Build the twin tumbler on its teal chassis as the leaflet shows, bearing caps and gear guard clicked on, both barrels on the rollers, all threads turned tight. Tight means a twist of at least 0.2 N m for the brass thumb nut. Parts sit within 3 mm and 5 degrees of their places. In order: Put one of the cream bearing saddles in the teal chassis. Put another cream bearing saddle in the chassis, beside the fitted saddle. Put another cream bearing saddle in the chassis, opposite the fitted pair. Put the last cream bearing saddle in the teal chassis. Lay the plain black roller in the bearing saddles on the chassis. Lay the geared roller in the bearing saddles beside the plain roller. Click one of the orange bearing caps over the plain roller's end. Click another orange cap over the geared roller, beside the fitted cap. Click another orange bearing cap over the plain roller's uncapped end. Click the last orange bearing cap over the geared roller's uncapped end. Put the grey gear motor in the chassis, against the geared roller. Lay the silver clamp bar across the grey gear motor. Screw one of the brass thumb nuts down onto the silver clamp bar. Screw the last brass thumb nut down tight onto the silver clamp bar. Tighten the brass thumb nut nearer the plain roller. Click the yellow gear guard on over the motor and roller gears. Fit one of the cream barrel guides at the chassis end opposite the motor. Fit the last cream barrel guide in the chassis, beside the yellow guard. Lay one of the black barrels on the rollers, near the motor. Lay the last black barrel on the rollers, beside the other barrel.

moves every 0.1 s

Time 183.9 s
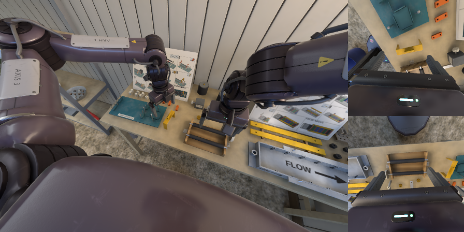C556 R539600302500600500406500533110e576484249 L486620343505600496573500568110e416533321 E519556

L495497506505504504500e508490501
L496497504503503503500e506494501
L497498503502501502500e505496501
L499498501501500501500
hold
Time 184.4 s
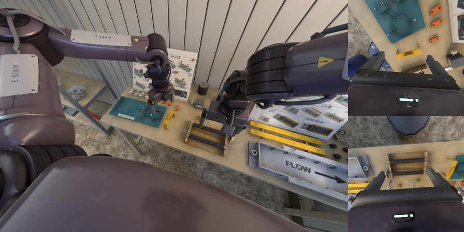C556 R539600302500600500406500533110e576484249 L485619345500600500575500566110e418529321 E519556

hold
hold
hold
L500499497
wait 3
L499500503500504501460e505495501
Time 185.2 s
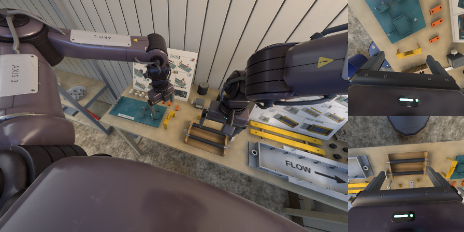C556 R539600302500600500406500533110e576484249 L484619345500600500576500565110e417529321 E519556

L497502510500509501460e506490500
L494505520500517500460e507494501
L490508530500525500500e508499503
L488510538501531500460e509504505
L486511543501534500460
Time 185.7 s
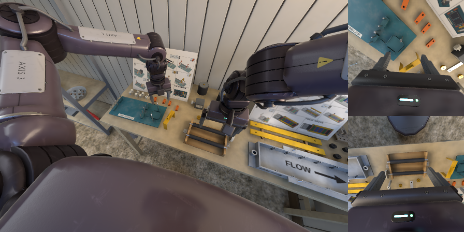C556 R539600302500600500406500533110e576484249 L479623361500600500596500526072e421528322 E519556

L485513543500535500460
L487514541501535500460
L490519533501528500500e516518509
L492524524501520500500e512525509
L495526513501513500500e510522507
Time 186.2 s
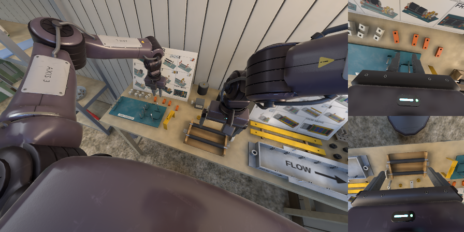C556 R539600302500600500406500533110e576484248 L473635380499600500597500475030e429535326 E519556

L498523506501507500500e507520505
L499516501
L500509499
hold
L500500498
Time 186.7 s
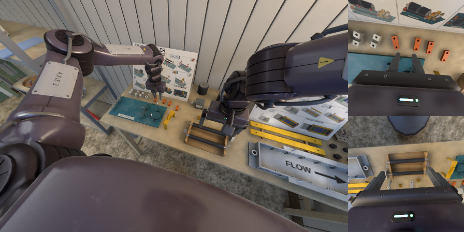C556 R539600302500600500405500533110e576484248 L473641381499600500596501471030e430540327 E519556

hold
hold
hold
B500506500
B501516499
B502526499
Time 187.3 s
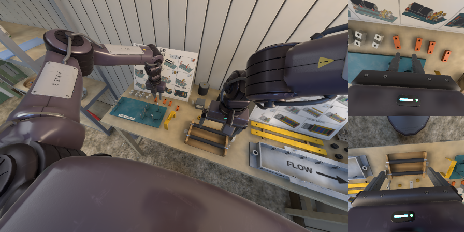C556 R539600302500600500406500533110e574484249 L472641381499600501596501471030e428541328 E519556

B503536499
B503544499
B503550498
B504553498
B504554497
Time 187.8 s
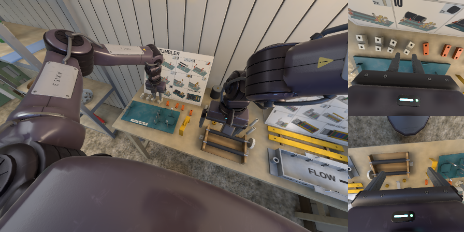C556 R539600302500600500405500533110e576484249 L472641381500600500596501471030e430541327 E519556

B503553497
B503550498
B503545499
B503538499
B502529499
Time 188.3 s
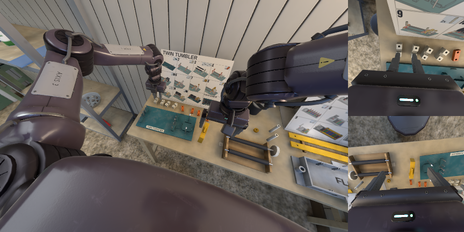C556 R540600301500600500406501533110e577484248 L473642381500600500596500471030e431540327 E519556

B501519499
B500509499
hold
hold
hold
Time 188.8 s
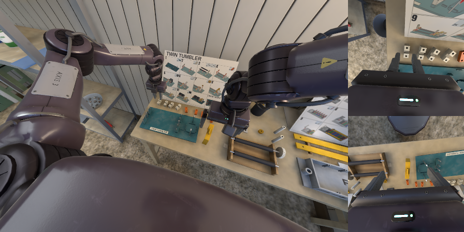C556 R540600302500600500406500533110e576484248 L473641381499600501596501471030e430540327 E519556

hold
hold
hold
hold
hold
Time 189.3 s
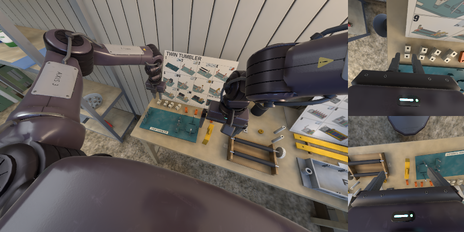C556 R539600302500600500405500533110e576484248 L473642381500600500596500471030e430540327 E519556

E499500
E486496
E461488
E437480
E428478
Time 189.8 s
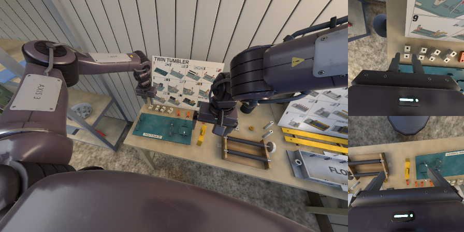C554 R530601306500600500402500520110e573485258 L453642375499600500599501484030e418541316 E511554

E443482
hold
hold
hold
hold
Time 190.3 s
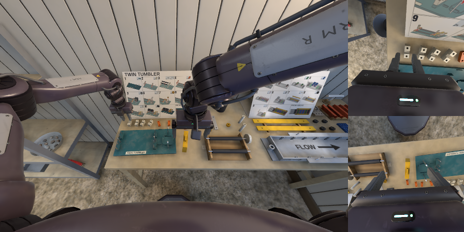C550 R515602310500600500400500500110e566486271 L425643362499600500600501504030e403542298 E500550

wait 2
L501500499
L502506499
L502512499
L502517499500499499500
L502518499
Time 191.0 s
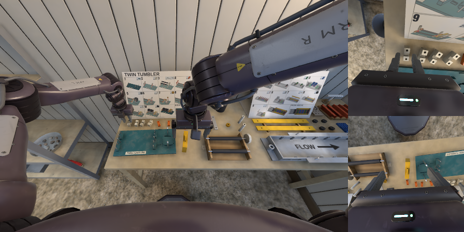C550 R515602310500600500400500500110e566486271 L426649363500600500600500505030e404545299 E500550

L502516499500500500500
L501510499
L501505498
hold
hold
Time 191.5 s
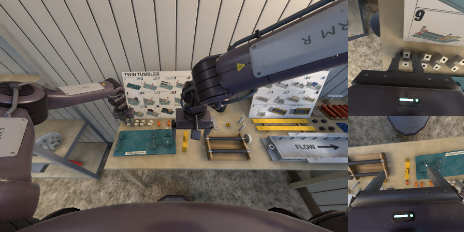C550 R515602310500600500400500500110e566486271 L426654363500600500600500505030e405549300 E500550

hold
hold
hold
L500498499
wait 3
L501499499500500500470
hold
hold
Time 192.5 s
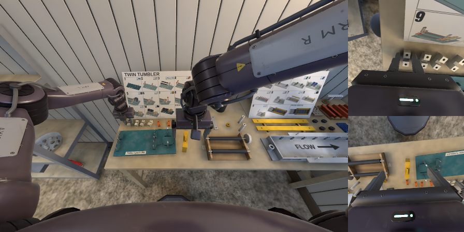C550 R515602310500600500400500500110e566486271 L426654363500600500600500505022e405548300 E500550

hold
hold
hold
L501495498
L501489498
L501480498
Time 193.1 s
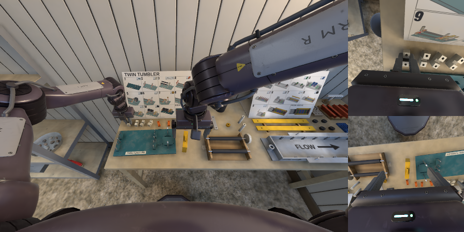C550 R515602310500600500400500500110e566486271 L426652363500600500600500505016e404547299 E500550

L500469497
L499463491
L497465480
L495475469
L492486460
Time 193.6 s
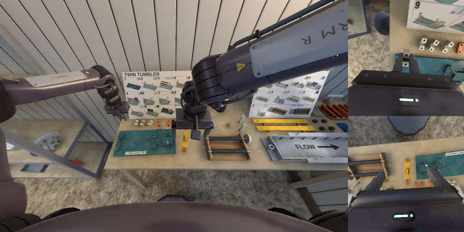C550 R515602310500600500400500500110e566486271 L424635355500600500600500505016e395538291 E500550

L492494459e476495476
L494497466
L496498475
L498499484
L499499491
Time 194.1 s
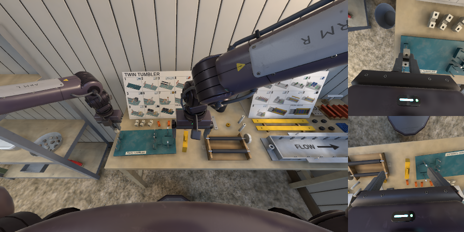C550 R515602310500600500400500500110e567486272 L421634339500600500600500505016e384537280 E500550

hold
L501499498
hold
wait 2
L501504499
L501509499
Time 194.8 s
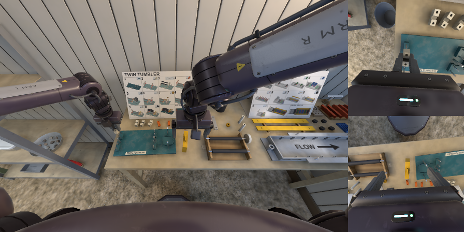C550 R515602310500600500400500500110e567486272 L421635338500600500600500505016e384538280 E500550

L500510500
L500509500501500500500
L501508499
L501507499
L501508499
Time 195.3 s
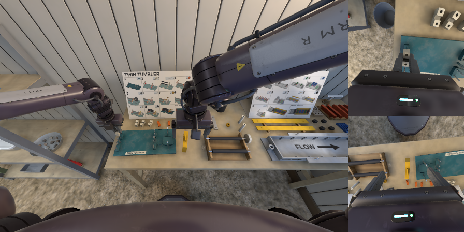C550 R515602310500600500400500500110e567486272 L421640338500600501600500505016e384540281 E500550

L501511498
L501513499
L501513499
L501509499
L501505499
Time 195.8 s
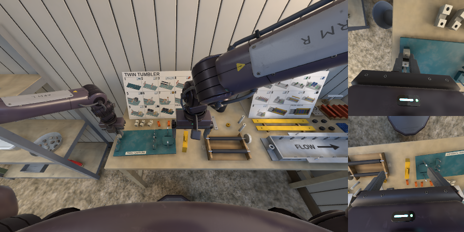C550 R515602310500600500400500500110e567486271 L421647338500600500600500505016e385543282 E500550

L501502499
hold
hold
L501500499500500500515
hold
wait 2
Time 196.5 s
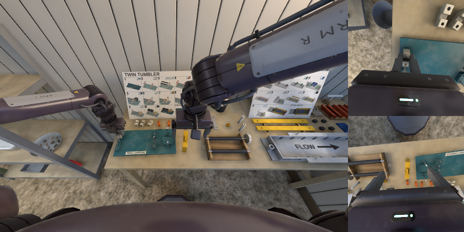C550 R515602310500600500400500500110e566486272 L421648338500600500600500505025e385543283 E500550

hold
hold
L501497499
L501492499
L502485500
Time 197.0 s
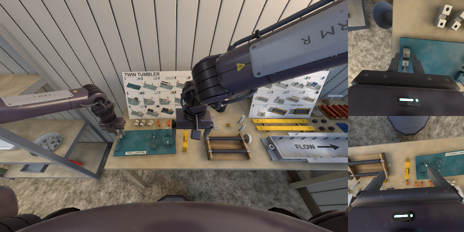C550 R515602310500600500400500500110e567486272 L421646338500600500600500505031e385543282 E500550

L505476505500501500500e505489504
L510470513500502501500e510486509
L519475525500503501500e522488521
L526486534500504500500
L529496539500504500500
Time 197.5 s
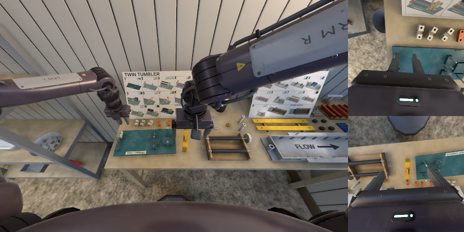C550 R515602310500600500400500500110e567486272 L430634352500600501600500499031e393537290 E500550

L528505538499504500500
L520514528500503500500
L513519516501502500500
L506517506
L501511501
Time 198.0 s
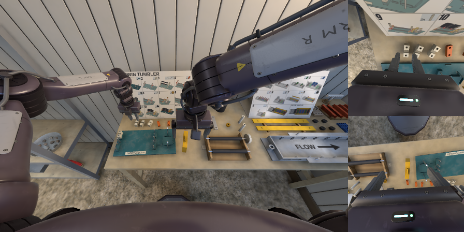C550 R515602309500600500400500500110e566486271 L438642363500600500600500495031e408542301 E500550

hold
L501501498
hold
hold
L500502499500500500494
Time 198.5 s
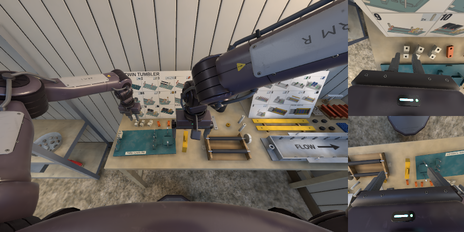C550 R515602310500600500400500500110e566486271 L438644363500600500600500495031e408543301 E500550

L500504499
L501506499
L501507499500499500500
L501507499
L501507499
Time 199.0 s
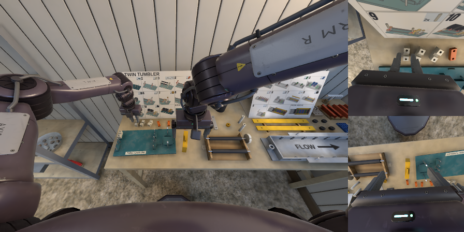C550 R515602310500600500400500500110e566486271 L438648363500600500600500496025e409545302 E500550

L501510499
L501513499
L501512498
L501508499
L500503499
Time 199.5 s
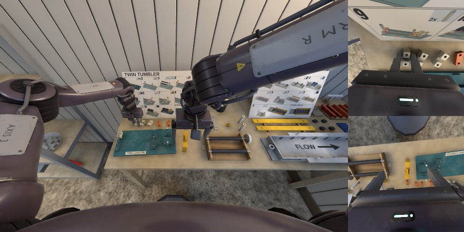C550 R515602310500600500400500500110e566486271 L438654363500600500600500496025e410549302 E500550

hold
L501499498
hold
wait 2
L500499499500500501476
hold
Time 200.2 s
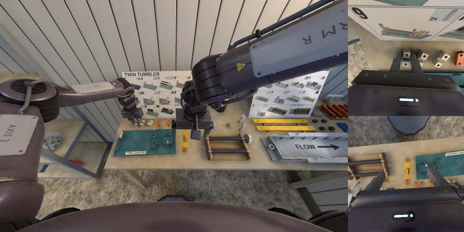C550 R515602310500600500400500500110e566486271 L438654363500600500600500496025e411549303 E500550

hold
hold
hold
hold
L501496499
L501491499
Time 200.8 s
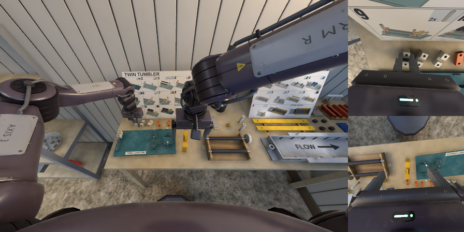C550 R515602310500600500400500500110e566486271 L438653363499600500600500496016e411549303 E500550

L500482497
L500472495
L497468489500499500500e490481493
L493470479e481482487
L489477468500498500500e472486480
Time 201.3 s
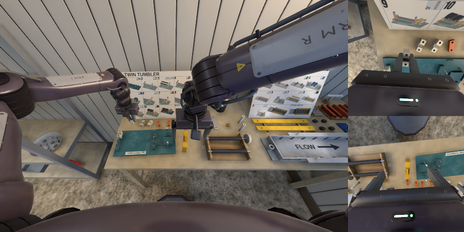C550 R514602310500600500400500500110e566486271 L436639356500600500600500497016e403540298 E500550

L485487460500497500500e468491475
L483493455
L483495453499498500500
L484495455499497500500
L486496459
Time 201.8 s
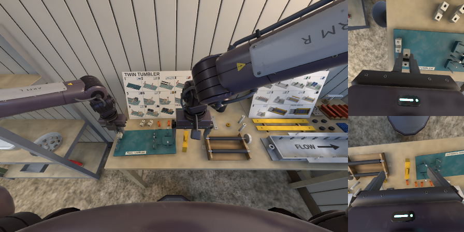C550 R515602310500600500400500500110e567486272 L426635332500600500600500502016e385538281 E500550

L488497464500498500500
L490497471500498500500
L494497479
L496498487
L499499493
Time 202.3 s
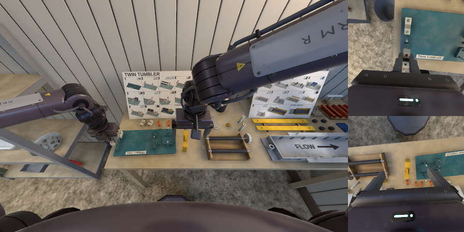C550 R515602310500600500400500500110e567486272 L422634321500600500600500504016e377540268 E500550

L500499497
L501499498500499500500
L501499499
hold
L501502499
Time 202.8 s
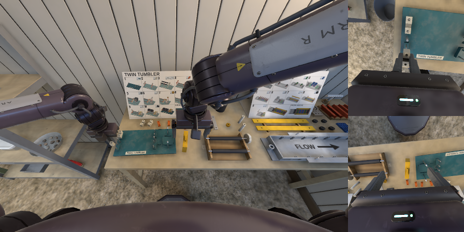C550 R515602310500600500400500500110e567486272 L422634320500600500600500505016e376541268 E500550

L501506499e503498505
L501509499
L501509499
L501509499
L500507499
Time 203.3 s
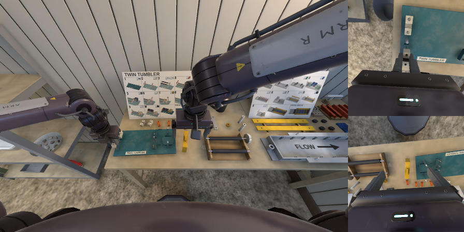C550 R515602310500600500400500500110e567486272 L422639320500600500600500505016e377541269 E500550

L500507499
L501510499
L501512499
L501513499e502509505
L501511499e501510503
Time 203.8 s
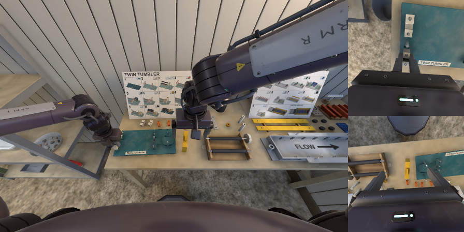C550 R515602310500600500400500500110e567486272 L422646320500600500600500505016e377544271 E500550

L501508498
L501503499
hold
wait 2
L501501499500500500515
hold
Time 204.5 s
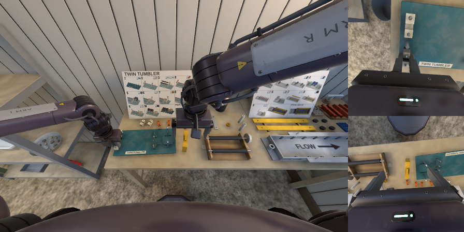C550 R515601310500600500400500500110e567486271 L422647320500600500600500505016e377544271 E500550

hold
hold
hold
L501498499
L501495499
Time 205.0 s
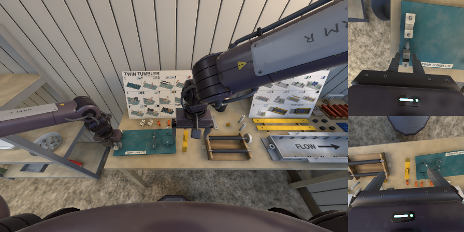C550 R515601310500600500400500500110e567486271 L422647320500600500600500505031e378545271 E500550

L501489499
L502481502500501500500
L506473507500502500500
L512472516500504500500
L518479527500507500500
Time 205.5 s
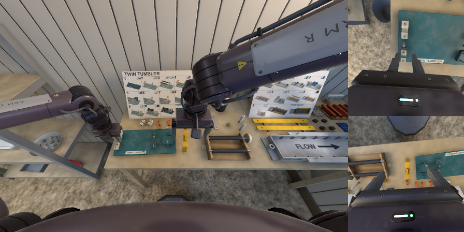C550 R515601310500600500400500500110e567486271 L424636324500600500600500502031e379541273 E500550

L523487536500510501500
L526495541499511501500
L528498544500511500500
L528499544500511500500e540496537
L527501542501511500500e541498533
